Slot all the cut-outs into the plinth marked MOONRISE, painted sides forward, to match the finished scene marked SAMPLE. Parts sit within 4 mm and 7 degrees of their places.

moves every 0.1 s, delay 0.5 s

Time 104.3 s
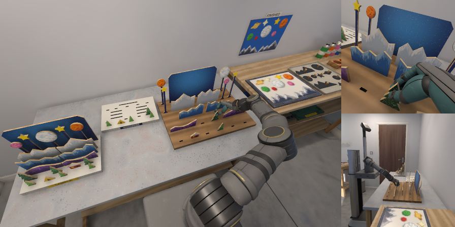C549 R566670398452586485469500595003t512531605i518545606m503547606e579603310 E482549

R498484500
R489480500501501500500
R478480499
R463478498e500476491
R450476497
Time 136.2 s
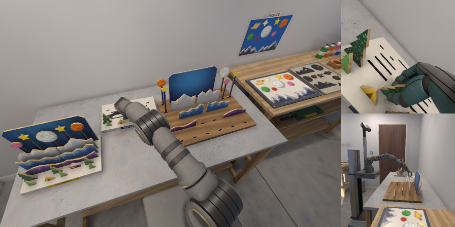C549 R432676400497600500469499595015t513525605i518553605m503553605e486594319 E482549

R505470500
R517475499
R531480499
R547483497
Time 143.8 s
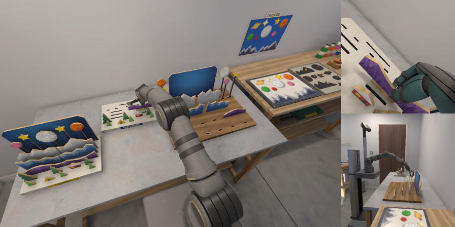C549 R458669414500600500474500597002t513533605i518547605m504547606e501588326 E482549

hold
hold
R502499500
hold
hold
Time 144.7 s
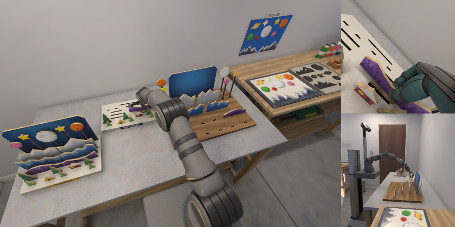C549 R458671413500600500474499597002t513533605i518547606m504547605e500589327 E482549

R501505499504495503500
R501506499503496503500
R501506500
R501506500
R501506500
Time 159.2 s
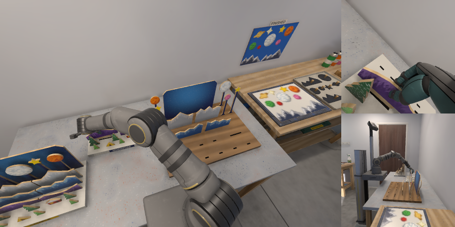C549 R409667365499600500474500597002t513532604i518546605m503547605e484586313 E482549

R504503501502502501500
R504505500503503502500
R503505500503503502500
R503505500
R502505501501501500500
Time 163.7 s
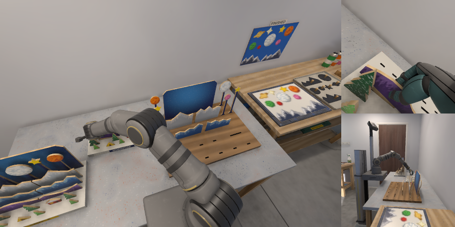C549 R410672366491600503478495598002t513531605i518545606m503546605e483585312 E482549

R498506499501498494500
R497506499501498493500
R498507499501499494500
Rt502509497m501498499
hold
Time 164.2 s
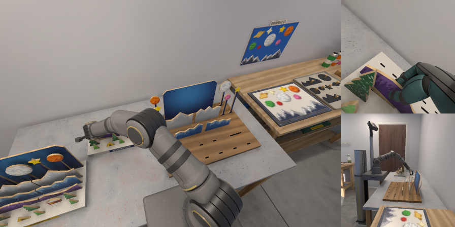C549 R410672366492600503478495597002t513531605i518545606m503546605e483585312 E482549

hold
hold
hold
hold
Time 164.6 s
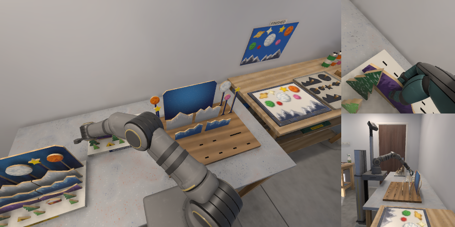C549 R409674366500600504476496597002t513531605i518545606m503546605e481589312 E482549

R502499500
Rm500499500
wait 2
R501500501500500498500
R500502501499499496500
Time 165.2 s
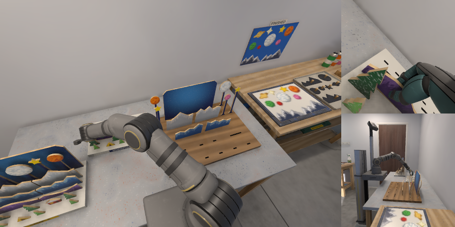C549 R409675365501600504476496597002t513531604i518545606m504546605e481590312 E482549

R499503500498499495500
R500502500498500497500
hold
hold
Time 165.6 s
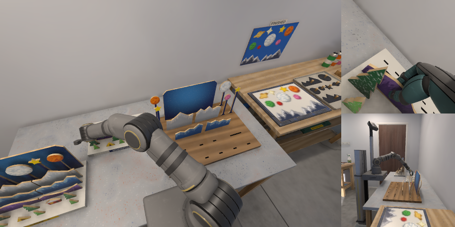C549 R410675365501600504476496597002t513531604i518545606m504547605e481589312 E482549

Rt501507498i499494497
Rt500503499i500498499m500499500
Rt500499500i500501500m500501500
Rt500499500i500501500
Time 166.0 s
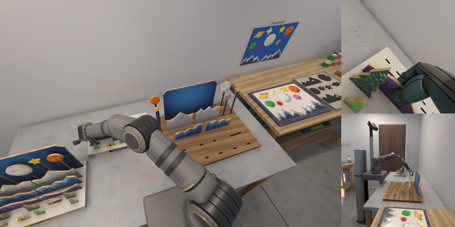C549 R409676365506600503475499597002t513531604i518545606m504547605e480592312 E482549

Rt500498500i500502500m500502500
Rt500498500i500502500m500503500
Rt500495500i500506500m500505500
Ri500507500m500505500
hold
Ri499502500m499502500
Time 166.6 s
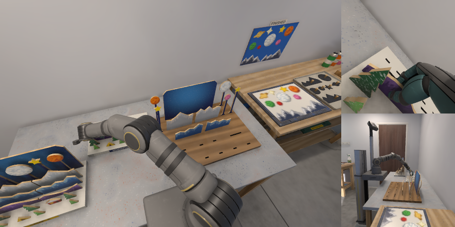C549 R409676365506600502476499597005t513530605i518547606m504548605e480592312 E482549

R501498500
R501489500
R501478501
R503472502
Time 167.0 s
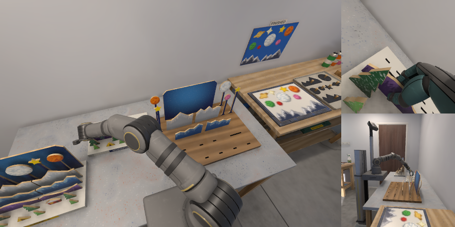C549 R409676365506600502476499597014t513526605i518552606m504552605e480592312 E482549

R507474503
R519475509
R532473516
R544470522
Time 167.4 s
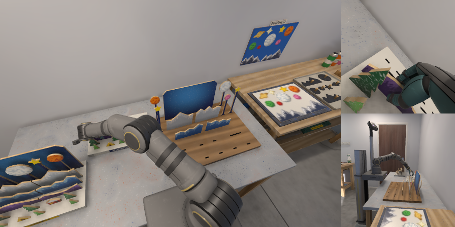C549 R409675365506600502476499597017t513525605i517554606m503554605e480592312 E482549

R549469524499499501500
R552469524e540468503
R554469524e540471501
R555469523500499500500
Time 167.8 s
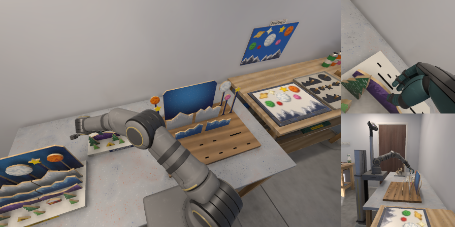C549 R412665367506600503475499597017t513525605i517554606m503554605e484585312 E482549

R555470522
R555471521
R556471519499499501500
R557472517
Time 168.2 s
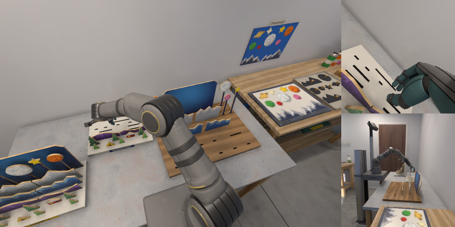C549 R429654375505600502475499597017t513525605i517554606m503554605e496572313 E482549

R559473514499499501500
R560476511499499501500
R562479509
R563486505500498501500
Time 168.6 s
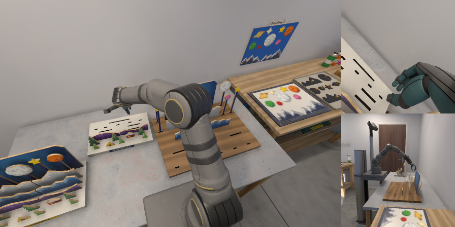C549 R449643383504600502474499596017t513525605i517554606m503554605e510562311 E482549

R565493501500498501500e531492482
R565502497499498501500
R564511494499499501500
R562519492499499501500
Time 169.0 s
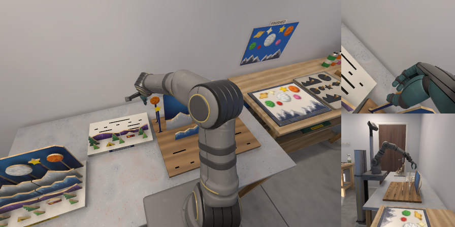C549 R471633388503600501472499596017t513525605i517554606m503554605e523556305 E482549

R561524491
R561526492
R561527494
R561527495500499500500
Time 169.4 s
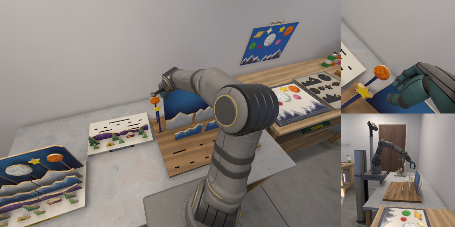C549 R494630389501600501470499595017t513525605i517554606m503554605e534552298 E482549

R560526496
R560525496
R560525497
R558525498
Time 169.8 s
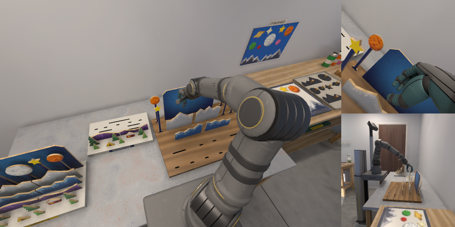C549 R517638385500600501469499595017t513525605i517554606m503554605e545553295 E482549

R553524498
R539521499
R524517499
R510510500
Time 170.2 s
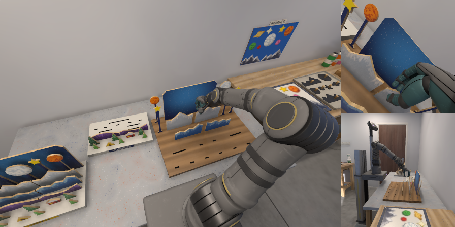C549 R540648383499600501468499595017t513525605i517554606m503554605e560559294 E482549

hold
hold
hold
hold
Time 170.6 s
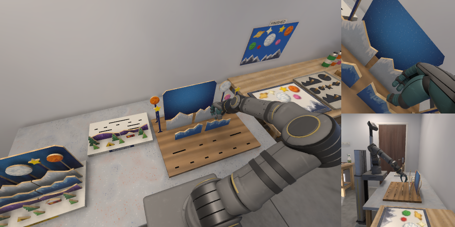C549 R559657382499600501468499595017t513525605i517554606m503554605e572569292 E482549

hold
R498500501
hold
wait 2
R499509500
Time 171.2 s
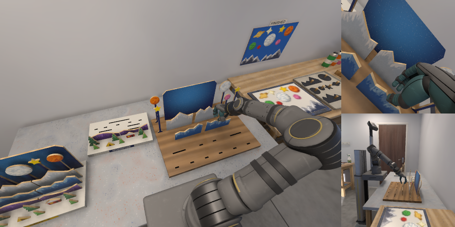C549 R562659382500600501468499595017t513525605i517554606m503554605e574571292 E482549

R499517499499501500500
R499522500
R500520500
R500514500
hold
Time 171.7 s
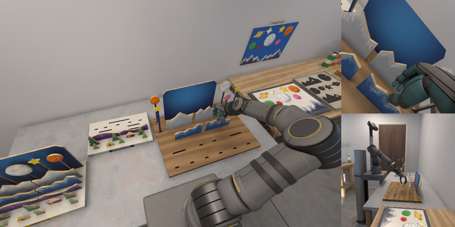C549 R561659382500600501468499595017t513525605i517554606m503554605e574571292 E482549

hold
Rt499503500i500496500m500497500
Rt499506500i500493500m500495500
Ri500493500m500495500
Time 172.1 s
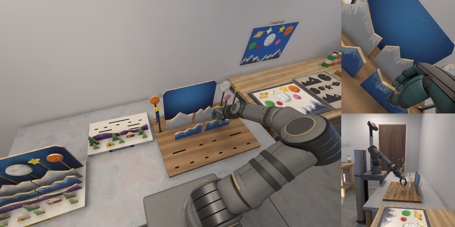C549 R561666382500600500469500595017t513525605i517554606m503554605e575573295 E482549

Rt500505500i500493499m500495500
Rt500505500i500493499m500495500
Rt500501500i500497500m500495500
Ri500499500m500495500
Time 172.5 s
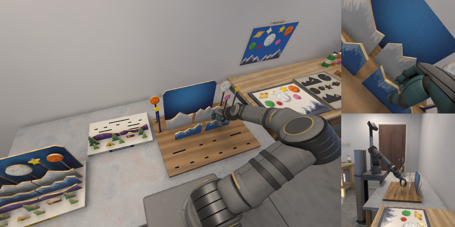C549 R561668382500600500469500595016t513525605i517553606m503554605e575574296 E482549

Rt501506498i500496498m500499499
Rt501512496i500494497
Rt501512496m501499498
Ri499494498
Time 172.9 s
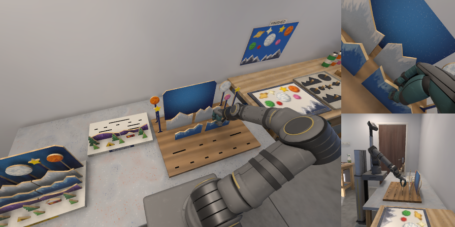C549 R561668382500600500469500595004t512530605i518546606m503547605e575574296 E482549

Rt501509497
Ri499493497
hold
R500498501
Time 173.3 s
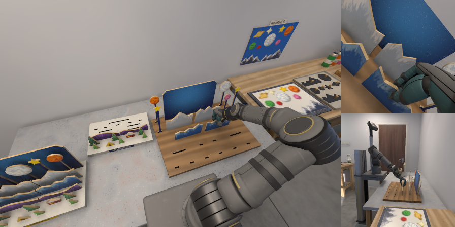C549 R561668382500600500469500595003t513530605i518545606m503546605e575574296 E482549

R500491501
R500481501
R499467501
R497455502e493484484
R493446506e489482485
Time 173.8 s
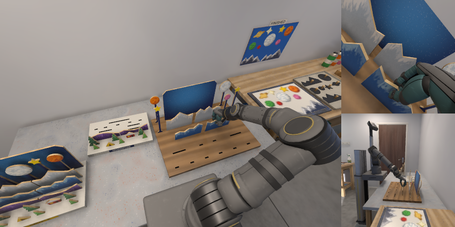C549 R561668382500600500469500595002t513531605i518545605m504547605e575574296 E482549

R487442510e485481490
R477444516e479480499
R468450521
R457462523
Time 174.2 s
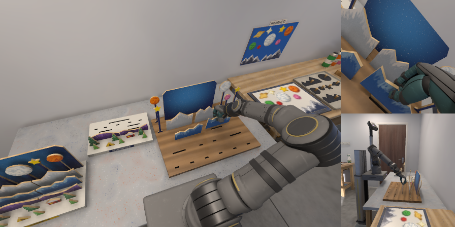C549 R561659382500600500469500595002t512531604i518545605m504547605e574571293 E482549

R448472523500501500500
R441482518
R438488513
R436494506
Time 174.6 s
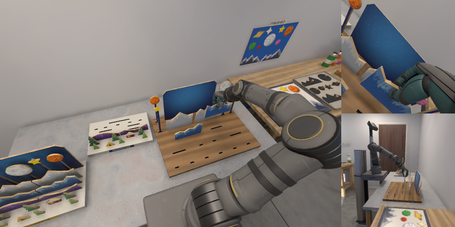C549 R555639387500600500469500595002t512531604i518545605m504547605e568564290 E482549

R435496502
R435498497500501500500
R436500494
R436502491500501501500
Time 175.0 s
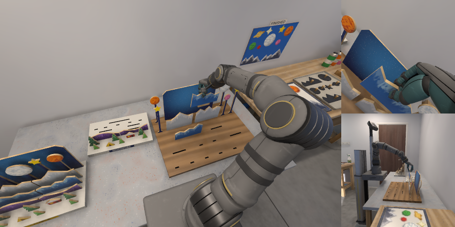C549 R536629394500600500470500595002t512531604i518545605m504547605e557559296 E482549

R436503489501501501500
R436504488e473499505
R437505486500501500500
R437507486
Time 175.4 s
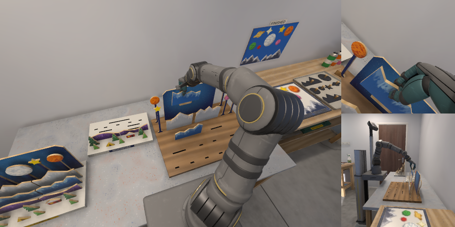C549 R512628395500600499471501596002t512531604i518545605m504547605e545555300 E482549

R437508486
R437510487t502509497i500494498m500496498
R438511487
R438514487500501500500
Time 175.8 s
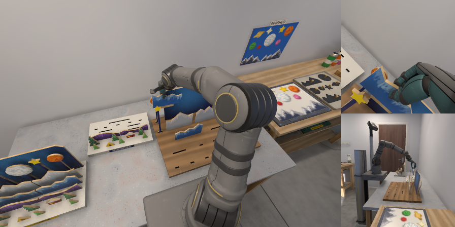C549 R488629391500600500472500596002t512531604i518545605m504547605e534554301 E482549

R439515486e468518516
R439517486
R440519486501501501500
R441522486
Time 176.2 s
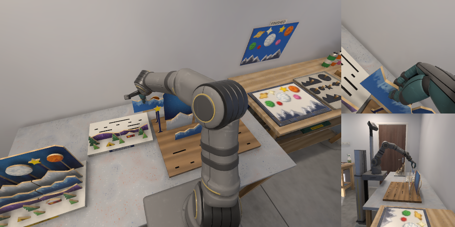C549 R464632386500600500473500596002t513531604i518545605m504547605e523556306 E482549

R443524486
R444526486
R446528485
R450529485
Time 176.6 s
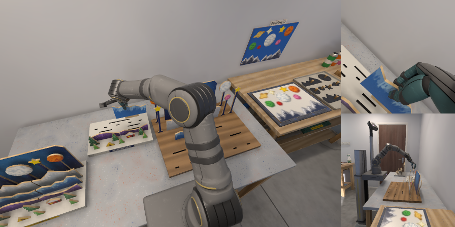C549 R441638381500600500474500596002t513531604i519545606m504546605e511562311 E482549

R456529486
R470525490
R483519494
R494510498
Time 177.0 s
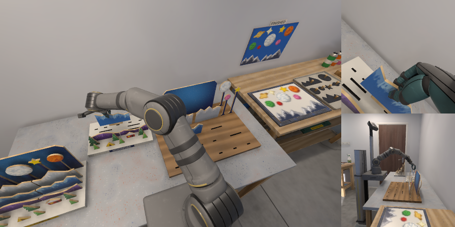C549 R419648376500600500474500597002t513531604i519545606m504546605e496574315 E482549

hold
hold
hold
hold
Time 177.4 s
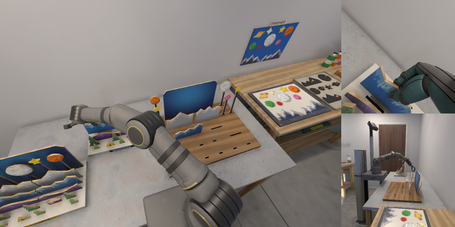C549 R404658371500600500474500597002t513531604i519545606m504546605e483588313 E482549

hold
R503498500
hold
hold
hold
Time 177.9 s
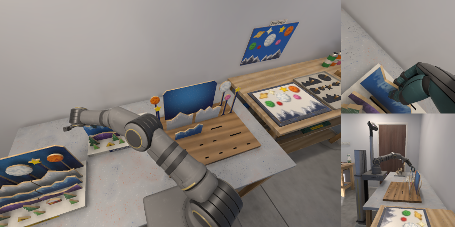C549 R403660371499600500474499597002t513531604i519545606m504546605e481591313 E482549

hold
R501501501500500499500
R501503501501501499500
R500505500501502499500
R500505500502502499500
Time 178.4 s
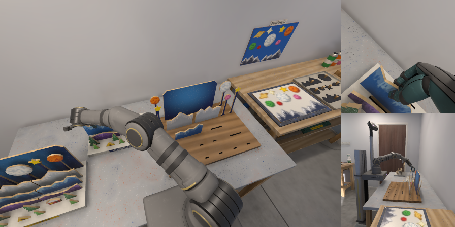C549 R404660371499600500474499597002t513531604i519545606m504546605e481590313 E482549

R500505500
R501506500501501499500
R501506500
R501506500
R501506500
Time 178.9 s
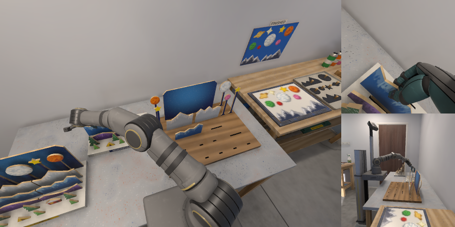C549 R404661371500600501475499597002t513531604i519545606m504546605e480591313 E482549

R501506500
R501506500
R501505501
hold
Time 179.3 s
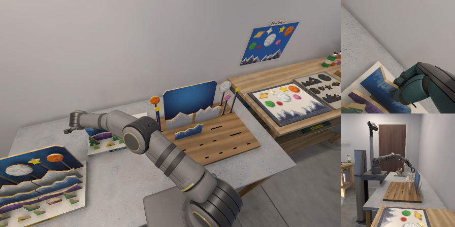C549 R403663371502600503477498597002t513531604i519545606m504546605e479593312 E482549

hold
R501499500
hold
hold
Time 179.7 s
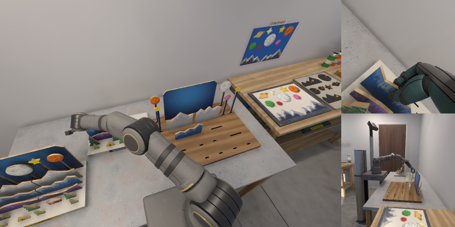C549 R403666371502600503477498597002t513531604i519545606m504546605e479595312 E482549

Rt501506498i499495498m500498499
Rt500501500i500499500m500499500
Rt500499500i500501500m500501500
Rt500499500i500502500m500502500
Rt500498500i500502500m500502500
Rt500498500i500503500m500503500
Rt500495500i500507500m500506500
Rm500505500
hold
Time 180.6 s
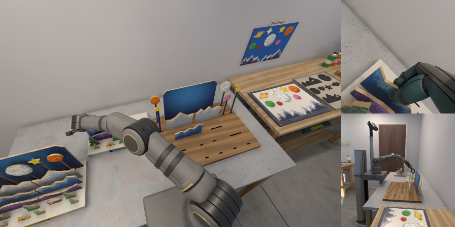C549 R404667371502600503477498597004t513530605i519546606m504547605e479595312 E482549

Ri499501500
R501496500
R501486500
R504475501e508487503
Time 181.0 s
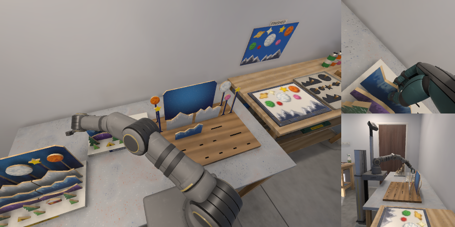C549 R404667371502600503477498597010t513527605i519550606m504551605e479595312 E482549

R512469501
R524468502500499500500
R540470503
R554475503499499500500
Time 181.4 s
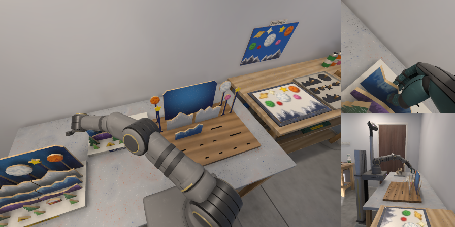C549 R404667371502600503477498597017t513525605i518554606m504554605e479595312 E482549

R562482501
R564487499499499500500
R565491496
R565494493499499500500
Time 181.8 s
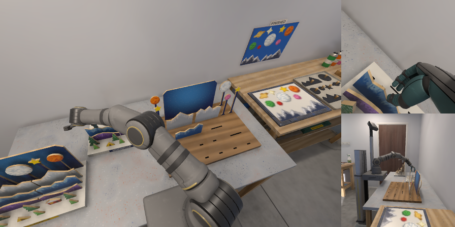C549 R407656371501600503477498597017t513524605i518554606m504554605e484586313 E482549

R565497490499499500500
R564500488
R563502487499498500500
R563504487
